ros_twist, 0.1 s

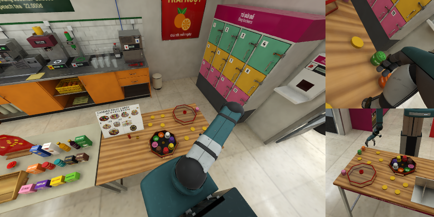R 258 -457 103, 0 0 -100, 37 -93 0, 62, tips 15 8 124, 21 86 126, 4 85 125. Base. Head -25 48. Camera 12 139 1066, 61 -28 -74, -42 -91 0

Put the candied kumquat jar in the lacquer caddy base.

twist: {linear: {x: -0.073, y: -0.209, z: 0.001}, angular: {x: 0.02, y: 0.01, z: -0.29}}
gripper: {position: 0.063}
thumb: {thumb_x: 0.000, thumb_y: 0.000, thumb_z: 0.000}
index: {index_x: 0.000, index_y: 0.000, index_z: 0.000}
middle: {middle_x: 0.000, middle_y: 0.000, middle_z: 0.000}
cmd_vel: {linear: {x: 0.000, y: 0.000}, angular: {z: 0.00}}
head: {pan: 0.00, tilt: 0.00}
